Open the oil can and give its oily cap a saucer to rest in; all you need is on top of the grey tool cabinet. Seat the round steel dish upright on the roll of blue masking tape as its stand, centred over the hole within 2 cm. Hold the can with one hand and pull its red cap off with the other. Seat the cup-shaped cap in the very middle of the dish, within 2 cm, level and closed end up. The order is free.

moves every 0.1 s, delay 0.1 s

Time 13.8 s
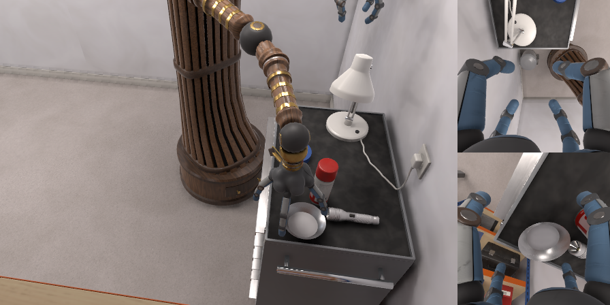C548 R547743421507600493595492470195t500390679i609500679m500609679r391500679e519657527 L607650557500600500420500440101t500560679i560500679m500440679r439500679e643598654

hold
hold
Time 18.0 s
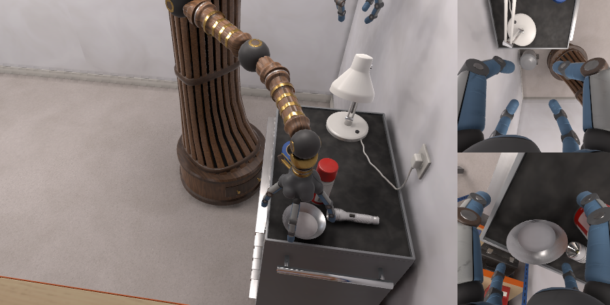C548 R554750419505599490595492470195t500390679i609500679m500609679r391500679e518672526 L607650558500600500420500440101t500560679i560500679m500440679r439500679e637610653

R498508502499500499500
hold
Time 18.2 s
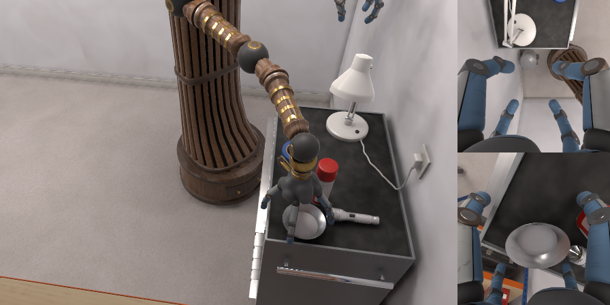C548 R554753418505599490595493470195t500390679i609500679m500609679r391500679e518674525 L607650557500600500420500440101t500560679i560500679m500440679r439500679e637610653

hold
R498498503
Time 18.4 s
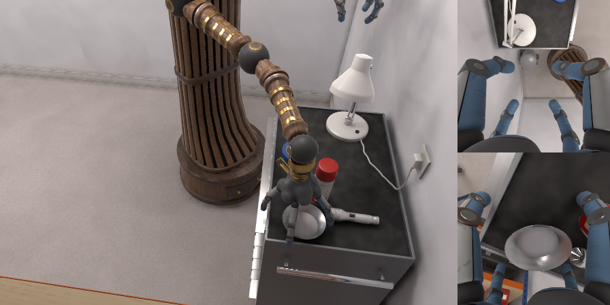C548 R554754418506599490595492470195t500390679i609500679m500609679r391500679e518674526 L607650557500600500420500440101t500560679i560500679m500440679r439500679e637610653

hold
hold
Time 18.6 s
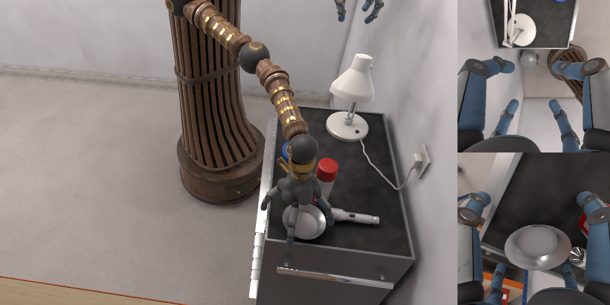C548 R554754418506599489595492470195t500390679i609500679m500609679r391500679e519674526 L607650558500600500420500440101t500560679i560500679m500440679r439500679e637610653

R495499503501501500500t500503500i498500500m500497500r502500500
R491499503502501501500t500508500i492500500m500492500r508500500
